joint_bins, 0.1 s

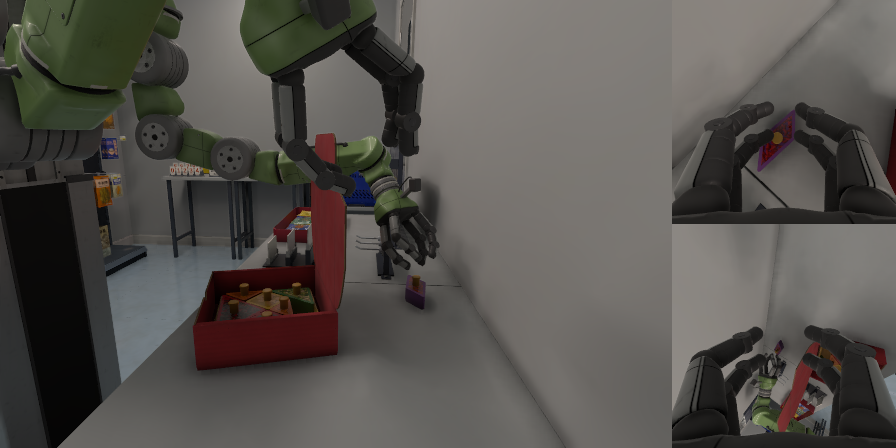R joints 20 15 69 48 93 -148 -147, 617 -257 1070, 37 40 -84, -80 -33 -51, 46, tips 18 -31 146, 18 31 147, -18 30 147, -18 -31 147. L joints 6 4 58 35 58 -86 60, 681 134 856, 46 -46 -76, -72 -70 -1, 23, tips 18 19 147, 18 -19 147, -18 -20 146, -18 20 147. Torso joints 669. Base. Camera 654 -579 1083, -19 96 -23, 98 20 1

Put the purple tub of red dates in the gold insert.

129 133 125 125 127 129 127 92 128 128 128 128 128 128 128 128 128 128 128 128 127 135 125 123 124 125 130 47 128 128 128 128 128 128 128 128 128 128 128 128 128 128 128 128
